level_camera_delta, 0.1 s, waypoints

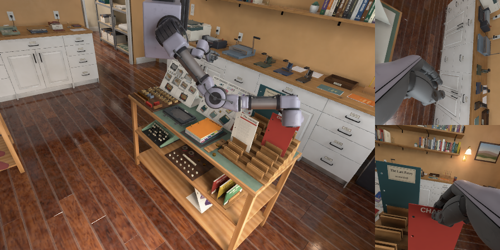R 541 564 930, -2 81 59, 81 -33 48, 0, tips 15 41 124, 21 53 126, 5 52 125, -11 40 63, -27 38 57. L 284 510 1758, 93 18 32, 34 -75 -57, 13, tips 15 -33 125, 22 -61 125, 5 -61 125, -11 -40 66, -27 -38 60. Base. Camera 867, 5 56 82, 100 -8 0

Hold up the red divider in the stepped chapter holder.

R498478502501499502500t505533481i498478489m500482490r500500496l500500497 L499500500500499499499t500500500i500500500m500500500r500499500l500501499 B500500500
